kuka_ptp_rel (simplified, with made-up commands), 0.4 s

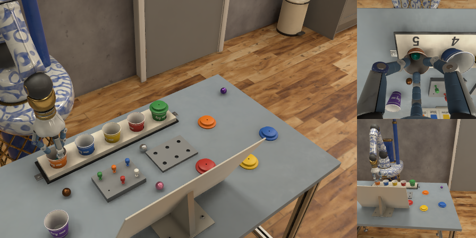R joints 3 16 5 134 -3 30 -57, 380 10 84, 0 0 -100, 48 87 0, 31, tips 0 -23 146, 20 12 147, -21 12 147. Torso joints 582. Base. Camera 1251 -184 949, -59 46 -66, 59 81 4

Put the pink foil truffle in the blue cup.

PTP_REL {A1 -4.71, A2 3.26, A3 1.04, A4 -9.61, A5 -0.65, A6 6.42, A7 5.97}
GRIP(58.3)
SET_thumb({thumb_x 0.0, thumb_y -13.3, thumb_z 1.2})
SET_index({index_x 11.9, index_y 6.3, index_z -0.1})
SET_middle({middle_x -11.7, middle_y 6.5, middle_z 0.0})
